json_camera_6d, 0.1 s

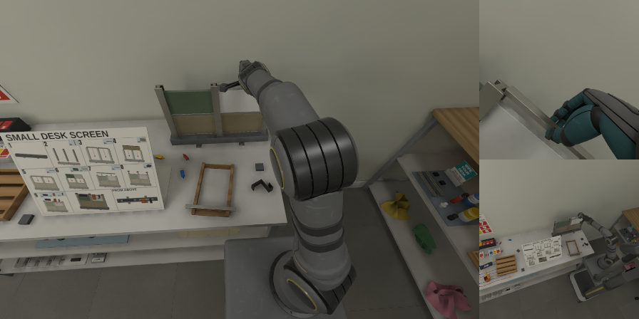R 10 -267 696, -8 18 98, 0 -98 18, 8, tips 12 28 105, 18 48 106, 4 50 105. Base. Camera 694, 0 -59 -81
{"arm": {"position": [0.010, -0.267, 0.696], "rotation": [-0.997, -0.019, -0.077, 0.005, -0.984, 0.177], "gripper": 0.008, "thumb": [0.012, 0.028, 0.105], "index": [0.018, 0.048, 0.106], "middle": [0.004, 0.050, 0.105]}, "base": [0.000, 0.000, 0.000]}

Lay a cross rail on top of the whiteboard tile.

{"arm": {"position": [0.009, -0.262, 0.694], "rotation": [-0.998, -0.008, -0.059, -0.004, -0.979, 0.206], "gripper": 0.000, "thumb": [0.014, 0.037, 0.103], "index": [0.017, 0.041, 0.104], "middle": [0.004, 0.047, 0.104]}, "base": [0.000, 0.000, 0.000]}
